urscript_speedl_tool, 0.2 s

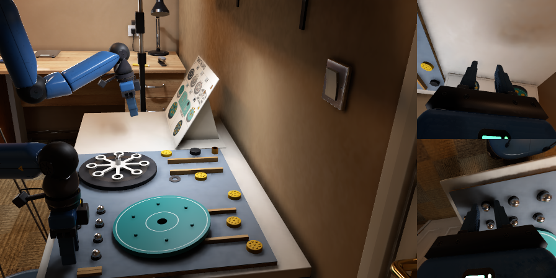R -279 577 701, 1 100 0, -18 1 98, 34. L -266 502 1438, 20 98 4, -18 0 98, 40. Base. Camera 1388, 2 39 92, 100 -4 0

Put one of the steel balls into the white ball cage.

speedl(in_tool([-0.001, 0.000, -0.004, -0.01, 0.02, -0.01]), a=5) # right
rq_move(255) # right
speedl(in_tool([0.000, 0.000, 0.000, 0.00, 0.00, 0.00]), a=5) # left
rq_move(146) # left
set_base([0.000, 0.000, 0.00])
